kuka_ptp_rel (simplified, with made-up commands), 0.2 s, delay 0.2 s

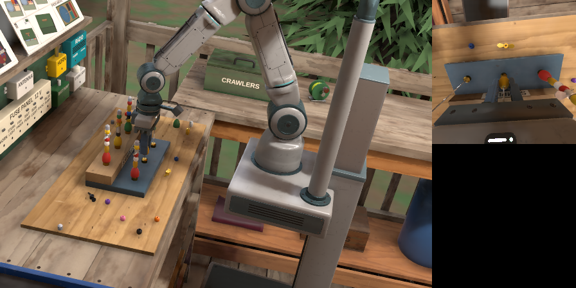R joints -12 20 14 121 -7 40 26, 438 170 82, 0 0 -100, -9 100 0, 22. Torso joints 518. Base. Camera -1 1448 865, 16 -86 -48, -96 -25 14

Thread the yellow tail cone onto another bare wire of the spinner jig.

GRIP(40.0)
